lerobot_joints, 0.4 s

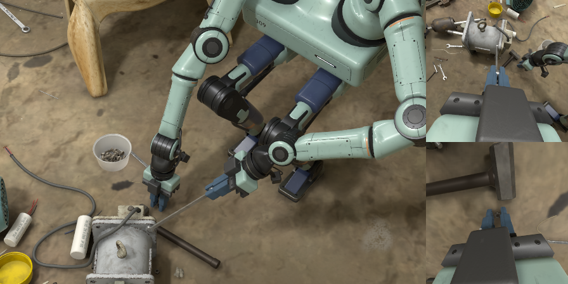R joints 16 118 20 17 120 -24 -173, 357 -147 15, 15 3 -99, 17 -98 0, 18. L joints 53 85 57 105 35 -26 -146, 392 71 306, 48 -50 -72, -72 -69 0, 7. Torso joints 7. Camera 1221 717 1671, -52 -41 -75, -66 75 5
{"right_j1.pos": 16.4, "right_j2.pos": 118.2, "right_j3.pos": 20.3, "right_j4.pos": 17.2, "right_j5.pos": 120.4, "right_j6.pos": -24.2, "right_j7.pos": -173.5, "right_grip.pos": 19, "left_j1.pos": 53.2, "left_j2.pos": 85.0, "left_j3.pos": 57.2, "left_j4.pos": 105.4, "left_j5.pos": 35.0, "left_j6.pos": -25.6, "left_j7.pos": -145.7, "left_grip.pos": 8, "t1.pos": 7.4}

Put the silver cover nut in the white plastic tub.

{"right_j1.pos": 16.8, "right_j2.pos": 117.4, "right_j3.pos": 18.9, "right_j4.pos": 19.9, "right_j5.pos": 117.0, "right_j6.pos": -21.5, "right_j7.pos": -167.1, "right_grip.pos": 19, "left_j1.pos": 53.1, "left_j2.pos": 84.8, "left_j3.pos": 57.0, "left_j4.pos": 105.3, "left_j5.pos": 35.4, "left_j6.pos": -25.3, "left_j7.pos": -145.8, "left_grip.pos": 0, "t1.pos": 7.6}
